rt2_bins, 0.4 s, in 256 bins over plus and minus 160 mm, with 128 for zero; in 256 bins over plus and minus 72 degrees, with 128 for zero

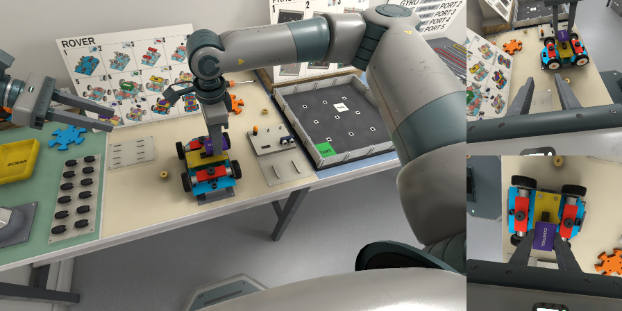R 520 -80 110, -1 0 -100, 100 1 -1, 43. L 613 178 188, 0 -78 -62, -100 0 0, 46. Base. Camera 127 -19 585, 57 -17 -80, -27 -96 0

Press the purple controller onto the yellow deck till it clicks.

0 126 139 128 128 128 128 189 128 128 128 128 128 128 164 128 128 128
